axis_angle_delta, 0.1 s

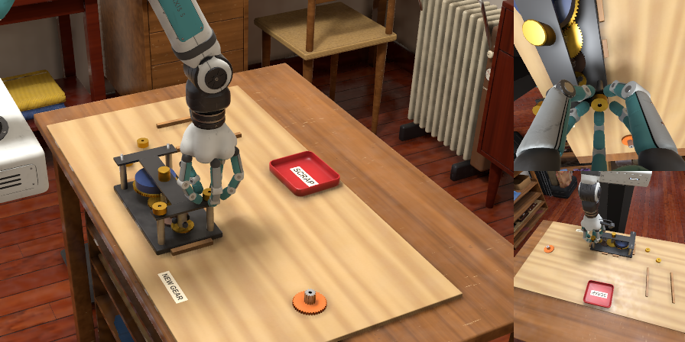R 474 -22 868, -1 0 -100, 44 -90 0, 34, tips 0 -25 147, 24 -8 147, 15 20 147, -15 20 147, -24 -7 147. Base. Camera -70 -1248 1748, 39 75 -53, 89 -46 1

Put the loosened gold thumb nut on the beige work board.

position: 0.0 0.0 0.0; rotation: 0.00 0.00 -1.00 26.5; gripper: 2.5; thumb: 0.0 0.5 0.0; index: -0.5 0.2 0.0; middle: -0.3 -0.4 0.0; ring: 0.4 -0.4 0.0; little: 0.5 0.1 0.0
base: 0.0 0.0 0.0
